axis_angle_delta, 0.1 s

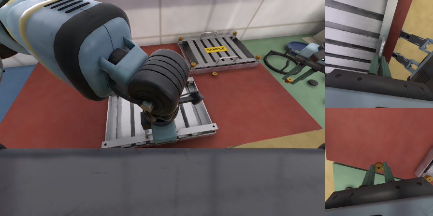R 523 -542 86, 1 0 -100, 77 64 0, 24. L 292 3 94, -3 0 -100, -99 -17 3, 7. Base. Head 0 60. Camera 189 0 420, 50 0 -87, 0 -100 0

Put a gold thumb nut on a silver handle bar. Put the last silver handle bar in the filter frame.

right position: 0.0 0.0 0.0; gripper: 1.6
left position: 0.0 0.0 -0.2; gripper: 0.0
base: 0.0 0.0 0.0
head: -0.1 -0.1
